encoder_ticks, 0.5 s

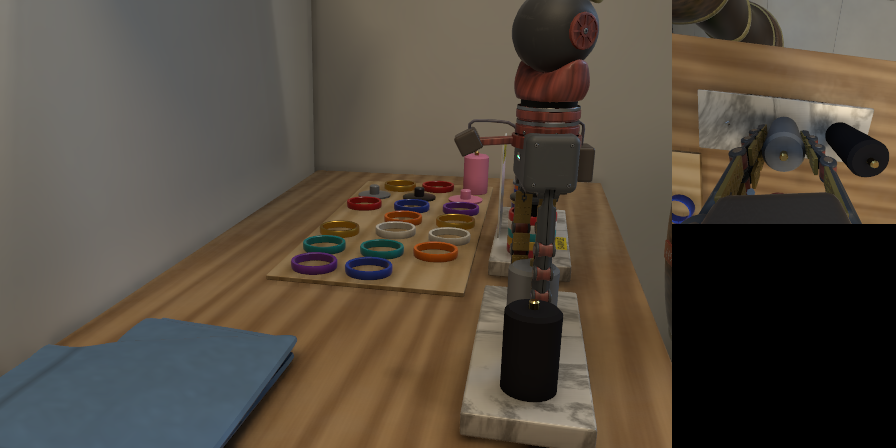R joints -36 16 40 99 -1 24 -147, 421 286 88, 1 0 -100, -6 100 0, 52. Torso joints 314. Base. Camera 506 1030 372, 17 -95 -27, -98 -18 -1
1636,2230,2508,3179,2041,2317,376,52,314,0,0,2048

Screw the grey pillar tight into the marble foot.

1637,2229,2510,3178,2041,2320,747,45,314,0,0,2048
